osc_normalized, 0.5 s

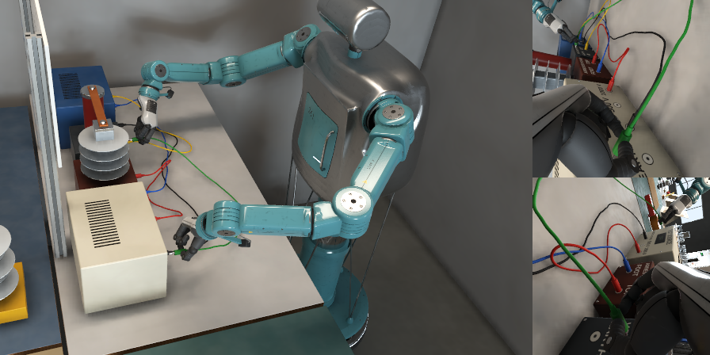R 615 -257 105, 48 -1 -88, 2 100 0, 2, tips 18 34 106, 19 57 108, 6 45 63. L 627 247 106, 48 4 -88, 2 100 5, 2, tips 18 -34 107, 19 -57 108, 6 -45 65. Base. Camera 947 1226 1158, -38 -70 -61, -91 39 13

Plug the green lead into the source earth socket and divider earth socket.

[0.021, 0.002, -0.172, 0.000, 0.000, 0.000, 1.00, 0.000, 0.000, 0.000, 0.000, 0.000, 0.000, 0.000, 0.000, 0.000, 0.018, 0.006, -0.183, 0.000, 0.027, -0.014, 1.00, 0.000, 0.000, 0.000, 0.000, 0.000, 0.000, 0.000, 0.000, 0.000, 0.000, 0.000, 0.000]
